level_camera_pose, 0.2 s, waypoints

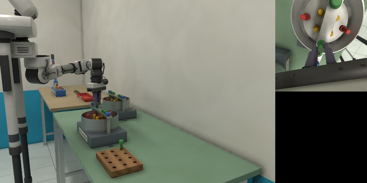R -232 286 1245, 0 100 -1, -53 -1 -85, 19. Base. Camera 1290, 0 17 99, 100 -1 0
R442572561500600499447499415019 B500500500

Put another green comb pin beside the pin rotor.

R442576562500600500447500415010
